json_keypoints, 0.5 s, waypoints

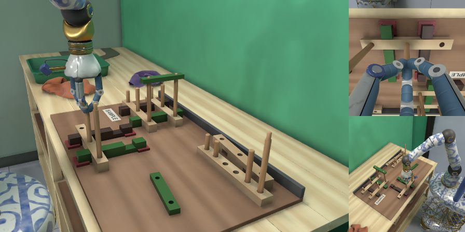R 365 270 145, 0 0 -100, 49 87 0, 0, tips 0 -7 147, 7 4 147, -6 4 147. Base. Camera 195 -541 472, 44 81 -40, 88 -47 2
{"arm": {"points": [365.1, 270.3, 265.4, 360.2, 261.7, 145.4, 370.1, 279.1, 145.4], "thumb": [0.0, -6.5, 146.8], "index": [6.6, 4.2, 147.1], "middle": [-6.4, 4.1, 147.1]}, "base": [0.0, 0.0, 0.000]}

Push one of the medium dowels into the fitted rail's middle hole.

{"arm": {"points": [365.3, 270.3, 243.4, 359.8, 261.0, 123.4, 370.5, 279.9, 123.4], "thumb": [0.0, 6.6, 140.3], "index": [-9.1, -5.1, 137.1], "middle": [9.7, -5.2, 137.1]}, "base": [0.2, 0.1, 0.001]}
